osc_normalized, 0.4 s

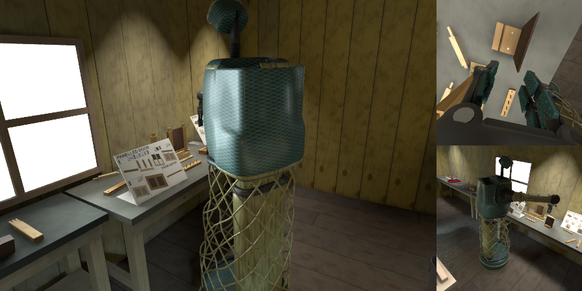R 813 -267 265, 1 0 -100, -93 -37 -1, 48. Base. Camera -1017 830 738, 79 -53 -29, -57 -82 -4

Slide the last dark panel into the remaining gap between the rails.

[0.009, -0.318, -0.199, 0.002, 0.007, -0.007, 0.13, 0.000, 0.000, 0.000]
